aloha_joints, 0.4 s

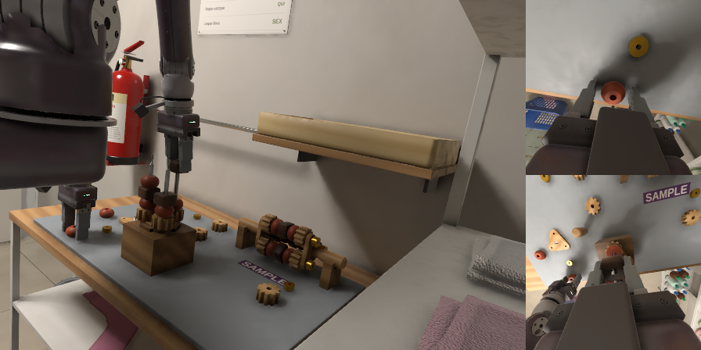R joints -33 42 -3 113 -12 22 44, 420 28 245, 14 0 -99, 0 -100 0, 36. L joints 16 26 85 69 3 0 -17, 292 255 28, 0 0 -100, 4 -100 0, 60. Torso joints 866. Base. Camera -109 -621 405, 78 59 -19, 62 -77 14
[0.278, 0.452, 1.488, 1.200, 0.059, 0.002, -0.295, 0.64, -0.583, 0.732, -0.052, 1.966, -0.204, 0.382, 0.766, 0.39, 0.866, 0.000, 0.000, 0.000]

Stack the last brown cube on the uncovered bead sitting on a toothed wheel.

[0.279, 0.441, 1.506, 1.186, 0.063, 0.010, -0.299, 0.64, -0.583, 0.818, -0.010, 1.933, -0.268, 0.289, 0.834, 0.35, 0.866, 0.000, 0.000, 0.000]
